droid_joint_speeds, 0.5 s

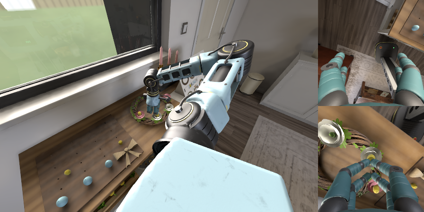R joints 52 117 -71 127 -86 68 93, 279 -461 100, 0 0 -100, -16 99 0, 0, tips 19 -9 131, 19 6 131, -19 7 131, -19 -8 131. L joints 119 81 -92 126 -70 108 -42, 346 306 283, 0 0 -100, 0 -100 0, 112, tips 19 66 131, 19 -66 131, -19 -66 131, -19 66 131. Torso joints 699. Base. Head -67 45. Camera 84 -75 581, 27 -65 -71, -92 -39 0

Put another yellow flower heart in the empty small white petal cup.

[0.07, -0.38, 0.39, 0.11, 0.01, 0.44, 0.50, 0.71, 0.000, -0.016, 0.001, 0.000, 0.019, 0.001, 0.000, 0.020, 0.000, 0.000, -0.018, 0.001, 0.00, 0.00, 0.00, 0.00, 0.00, 0.00, 0.00, 0.00, 0.000, 0.000, 0.000, 0.000, 0.000, 0.000, 0.000, 0.000, 0.000, 0.000, 0.000, 0.000, 0.000, 0.000, 0.000, 0.000, 0.00, 0.00]
